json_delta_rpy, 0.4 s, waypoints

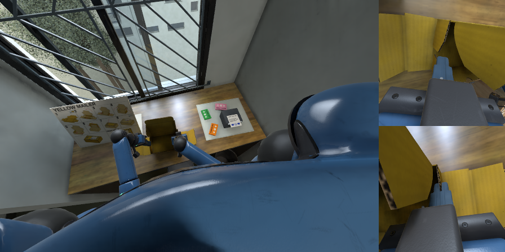R 429 -56 40, 56 -6 -82, -10 -99 0, 2. L 426 144 70, 3 -39 -92, -15 -91 38, 0. Base. Camera 88 -20 865, 43 -14 -89, -31 -95 0

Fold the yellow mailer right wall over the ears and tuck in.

{"right": {"position": {"x": -0.4, "y": -0.1, "z": -6.2}, "rotation": {"roll": 0.0, "pitch": 1.3, "yaw": 0.1}, "grip": 0.03}, "left": {"position": {"x": 11.5, "y": -1.3, "z": -19.0}, "rotation": {"roll": 0.6, "pitch": 5.2, "yaw": -0.1}, "grip": 0.05}, "base": {"forward": -0.2, "left": -0.2, "turn_left": 0.0}}
